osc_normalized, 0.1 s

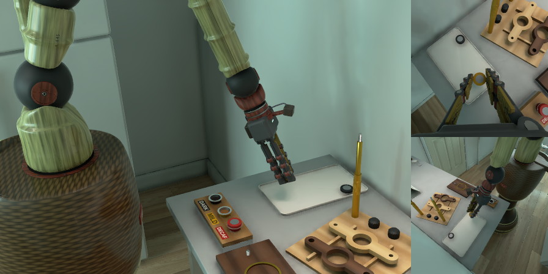R 594 72 854, 37 -13 -92, -35 -94 0, 33. Camera 366 -1098 1584, 2 89 -46, 100 -6 -8

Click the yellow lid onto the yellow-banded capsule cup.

[-0.119, -0.075, 0.004, 0.005, 0.003, -0.026, 0.57]
